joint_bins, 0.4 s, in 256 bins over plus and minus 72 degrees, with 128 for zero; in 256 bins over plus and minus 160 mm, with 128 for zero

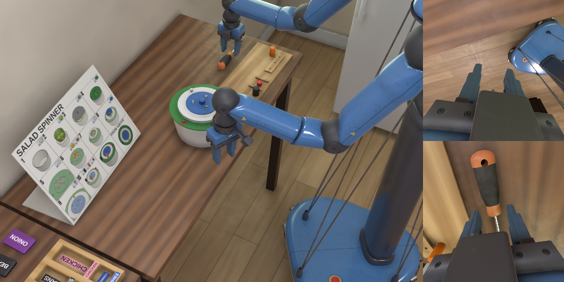R joints 41 26 59 0 -85 -100, 457 -551 37, -1 0 -100, 86 -52 -1, 46. L joints -12 21 92 0 -113 -47, 541 117 177, 0 0 -100, -86 -51 0, 41. Torso joints 832. Base. Camera 651 1219 1458, -5 -67 -74, -100 6 0

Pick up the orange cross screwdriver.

128 130 117 128 137 128 125 128 128 128 128 128 128 111 128 128 128 128
